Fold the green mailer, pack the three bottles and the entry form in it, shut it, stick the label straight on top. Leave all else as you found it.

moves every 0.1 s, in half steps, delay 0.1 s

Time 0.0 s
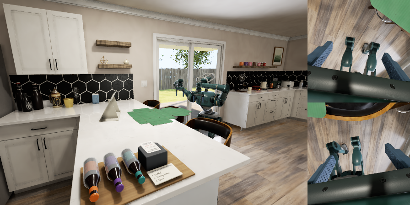C511 R591579757499600500433499574110e589542831 L635587687499600500433499574110e705544662

hold
R500496500 L500498500
R500490500e500490500 L500490500e500490500
R500478500e500476500 L500478500e500476500
R500468500e500464500 L500466500e500464500
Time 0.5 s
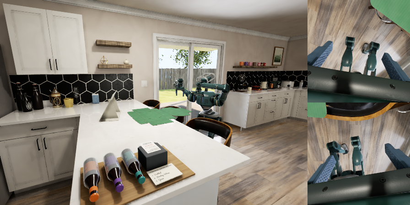C511 R591577757499600500433499574110e589541831 L635586687499600500433499574110e705544662

R500458500e500460500 L500458500e500458500
R500450500e501456498 L500450500e499456502
R500446500e501456498 L500446500e499456502
R500452500e501456498 L500452500e499456502
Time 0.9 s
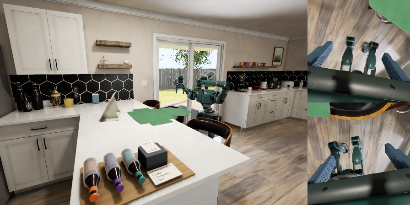C511 R591568757499600500433499574110e589533831 L635576687499600500433499574110e705536663

R500458500e500458500 L500458500e500458500
R500460500e500458500 L500460500e500458500
R500456500e500458500 L500456500e500458500
R500458500e500458500 L500458500e500458500
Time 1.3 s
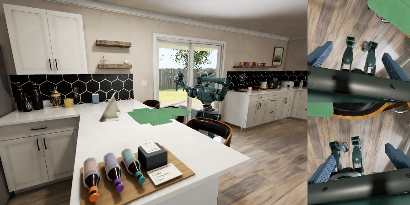C511 R591558757499600500433499574110e590524830 L635567687499600500433500574110e705526663

R500458500e500458500 L500458500e500458500
R500460500e500458500 L500460500e500458500
R500458500e500458500 L500458500e500458500
R500460500e500458500 L500460500e500458500
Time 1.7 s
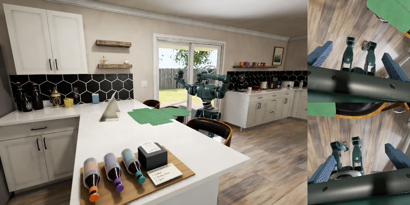C511 R591549757499600500433499574110e590515830 L635558687499600500433499574110e705518663

R500460500e500458500 L500460500e500458500
R500460500e500458500 L500460500e500458500
R500460500e500458500 L500460500e501460498
R500458500e500458500 L500458500e500458500
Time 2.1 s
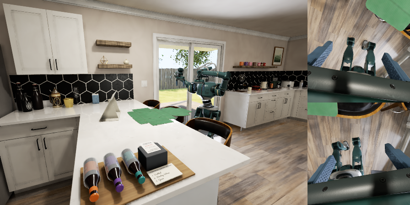C511 R591541757499600500433499574110e590506830 L635549687499600500433499574110e705509663

R500458500e500458500 L500458500e500458500
R500456500e500458500 L500456500e500458500
R500460500e500458500 L500460500e500460500
R500464500e499460502 L500464500e501460498
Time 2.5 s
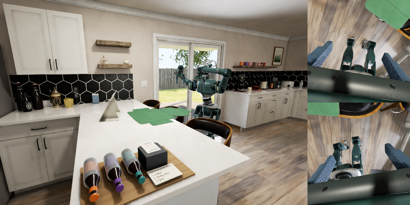C511 R591532757499600500433499574110e590497831 L635540687499600500433499574110e705500663

R500472500e497462503 L500472500e501462496
R500482500e498474501 L500482500e501474498
R500492500 L500492500
hold
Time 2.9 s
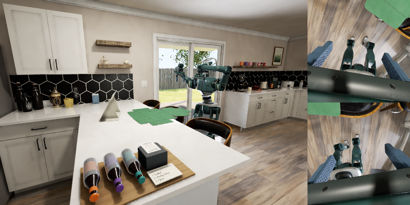C511 R591527757499600500433499574110e589489831 L635535687499600500432500574110e705492662

hold
hold
hold
L499460473488498513500
L496420445474498526500
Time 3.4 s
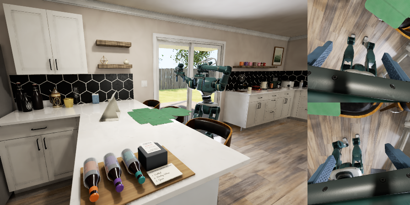C511 R591527757499600500433499574110e589489831 L635535687499600500433499574110e705492662

L498396433468496533500
L498398433468496533500e546472515
L496398432468496533500e546474515
L496398432468498533500e540480513
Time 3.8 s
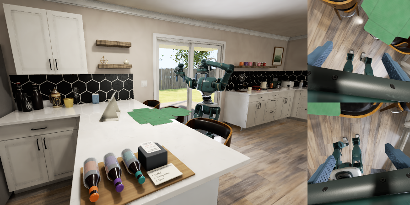C511 R591527757499600500433499574110e589489831 L635516675479596480431500572110e714487664

L498396433471498531500e535484510
R500500500 L498396433471496531500e530486510
L497396435468496533500
L498402439469496531500
